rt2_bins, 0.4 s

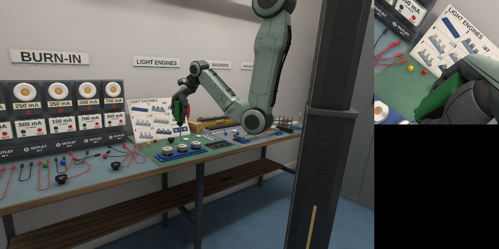R 491 -103 1017, -2 -1 -100, 90 -44 -1, 36, tips 22 29 149, 31 84 150, 8 84 149, -14 52 68. Base. Camera -24 826 1233, 44 -86 -24, -89 -46 2

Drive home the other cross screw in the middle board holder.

0 130 131 128 128 128 119 208 128 128 128 128 128 128 128 128 128 128 128 128 128 128 128
